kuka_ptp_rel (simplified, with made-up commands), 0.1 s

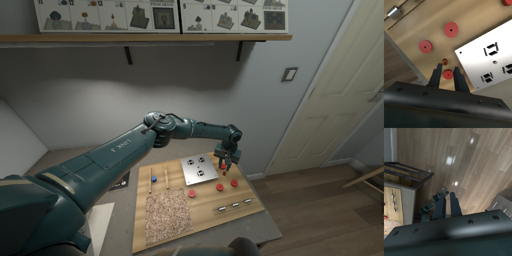R joints 106 103 -90 120 -86 106 -132, 286 -469 282, 0 -1 -100, -50 -86 1, 12. L joints 83 1 -112 52 98 -69 42, 550 13 66, -1 1 -100, 15 99 1, 28. Torso joints 447. Base. Camera 113 27 592, 77 27 -58, 33 -94 0

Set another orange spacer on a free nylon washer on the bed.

R: PTP_REL {A1 -0.02, A2 0.01, A3 -0.04, A4 -0.08, A5 -0.02, A6 -0.04, A7 -0.08}
L: PTP_REL {A1 -0.02, A2 -0.08, A3 0.00, A4 -0.12, A5 0.01, A6 -0.03, A7 -0.03}
SET_base({forward 0.7, left -0.5, turn_left -0.09})
